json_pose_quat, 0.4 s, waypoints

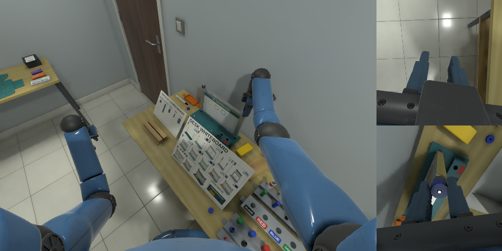R 711 -319 274, -1 0 -100, -97 24 1, 27. L 554 488 240, 31 24 -92, 47 -88 -7, 32. Base. Head 0 52. Camera 105 0 918, 62 0 -78, 0 -100 0
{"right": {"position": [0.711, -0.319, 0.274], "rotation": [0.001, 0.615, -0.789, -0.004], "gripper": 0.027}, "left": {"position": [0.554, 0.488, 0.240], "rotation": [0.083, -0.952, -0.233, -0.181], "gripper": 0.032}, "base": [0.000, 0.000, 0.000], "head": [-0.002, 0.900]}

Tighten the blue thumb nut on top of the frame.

{"right": {"position": [0.712, -0.319, 0.275], "rotation": [0.001, 0.532, -0.847, -0.004], "gripper": 0.018}, "head": [0.000, 0.902]}
